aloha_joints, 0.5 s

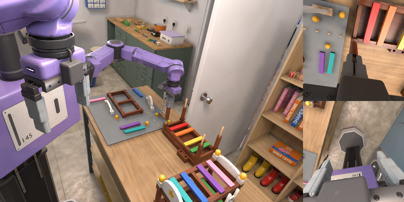R joints 153 31 75 97 98 130 -162, 348 -90 544, 0 0 -100, 0 -100 0, 94. L joints 73 102 103 103 60 104 -154, 375 556 205, 0 0 -100, 84 -54 0, 7. Torso joints 805. Base. Camera 624 -317 793, -32 78 -54, 90 43 10
[1.278, 1.782, 1.797, 1.804, 1.049, 1.811, -2.686, 0.07, 2.668, 0.546, 1.305, 1.689, 1.703, 2.272, -2.830, 1.00, 0.805, 0.000, 0.000, 0.000]

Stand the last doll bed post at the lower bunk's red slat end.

[1.274, 1.775, 1.742, 1.804, 1.069, 1.732, -2.645, 0.00, 2.669, 0.546, 1.305, 1.690, 1.703, 2.272, -2.830, 1.00, 0.805, 0.000, 0.000, 0.000]
